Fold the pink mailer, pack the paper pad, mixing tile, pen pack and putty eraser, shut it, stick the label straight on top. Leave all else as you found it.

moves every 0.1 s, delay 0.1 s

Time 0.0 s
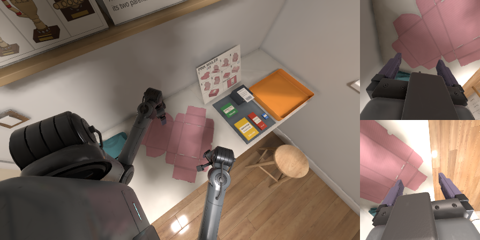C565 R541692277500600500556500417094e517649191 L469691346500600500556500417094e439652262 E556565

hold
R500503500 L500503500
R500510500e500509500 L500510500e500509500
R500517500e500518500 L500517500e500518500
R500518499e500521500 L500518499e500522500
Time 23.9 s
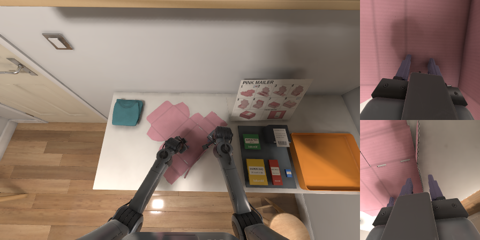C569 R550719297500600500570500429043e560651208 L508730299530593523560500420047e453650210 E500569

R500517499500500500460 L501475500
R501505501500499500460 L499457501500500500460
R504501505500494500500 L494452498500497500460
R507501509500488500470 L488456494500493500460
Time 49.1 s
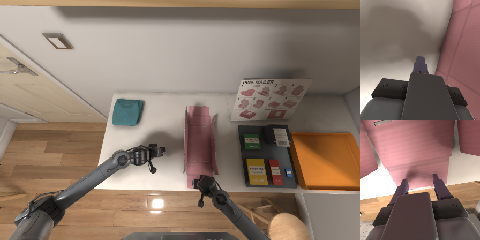C569 R531725240499600500600501496064e590640176 L474714287541586529591458497000e387632219 E500569

R519454511 L484498497
R528467521 L483498497
R538481531 L483497498
R540489537 L484497499
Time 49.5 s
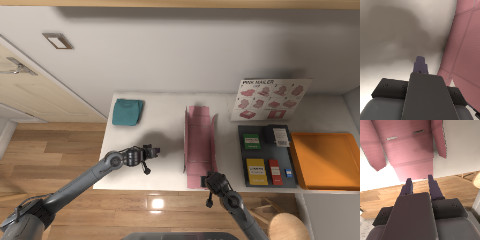C569 R541708247499600500600501496042e577639166 L466713285541586529591458498000e382628217 E500569

R536493542 L484497499
R524497549 L485496500501499501500
R512500555 L485496501502499503500
R505500558 L486495501504499505500
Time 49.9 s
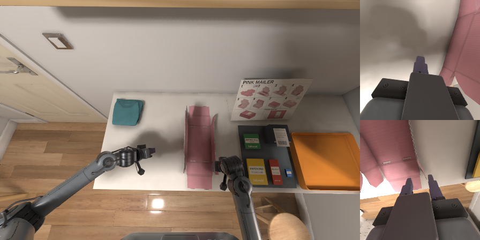C569 R553706266499600499600501496042e561646180 L459711285540586531591459498000e378625215 E500569

R502500558 L486495502506499506500
R500501556 L487496501506499507500
R500501555 L487495502506499507500
R501501555 L488494503506499507500
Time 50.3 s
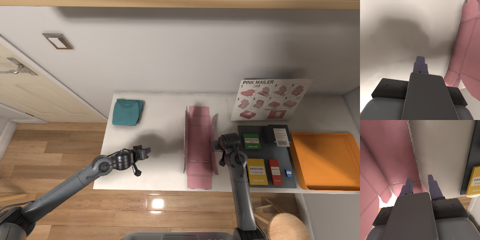C569 R554706291499600499600501496042e560651205 L453709286531587538595468496000e375622212 E500569

R501501554 L488494503506499507500e495493498
R500501549 L488494503506498507500
R500504542 L488494504506498507500
R500519524 L488494503506499507500
